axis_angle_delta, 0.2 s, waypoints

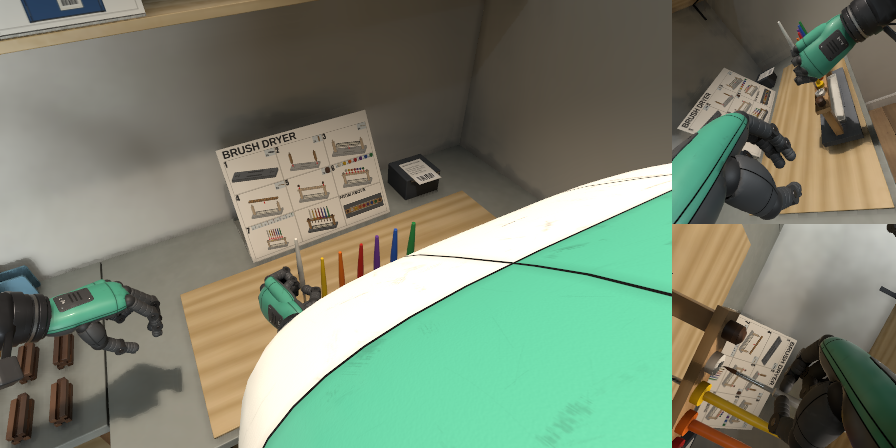R 483 -24 230, 65 -70 -28, 73 69 -3, 0, tips 18 35 107, 19 54 109, 6 45 63, -10 43 56, -22 42 51. L 484 238 249, 0 -24 -97, -34 91 -23, 22, tips 15 -28 124, 24 -65 125, 7 -65 125, -10 -40 66, -21 -39 60. Base. Camera 41 96 763, 69 -30 -66, -43 -90 -5

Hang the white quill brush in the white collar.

right position: 0.0 0.0 -1.0; rotation: -0.04 -1.00 0.03 0.3; gripper: 0.0; thumb: 0.1 0.5 -0.2; index: 0.1 -0.4 -0.2; middle: 0.0 0.0 0.0; ring: 0.0 -0.1 0.0; little: 0.1 -0.1 0.0
left position: 0.0 0.0 0.0; gripper: 2.3; thumb: 0.0 0.0 0.0; ring: 0.0 0.0 0.0; little: 0.0 0.0 0.0
base: 0.0 0.0 0.0
